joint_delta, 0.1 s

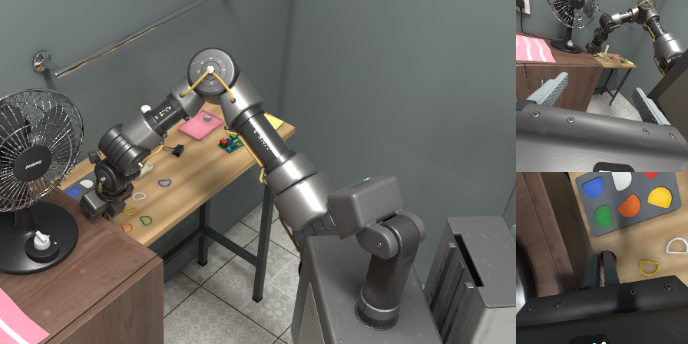R joints -42 132 16 106 -52 -3 4, 517 -555 15, 25 -30 -92, -77 -64 0, 8. L joints 72 62 -65 144 -18 4 -82, 372 81 203, 11 -99 -10, -99 -12 11, 110. Torso joints 490. Camera 401 718 1252, -14 -74 -65, -99 12 8

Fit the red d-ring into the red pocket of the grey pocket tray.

R496499500496503503498492 L501499500499499500501500
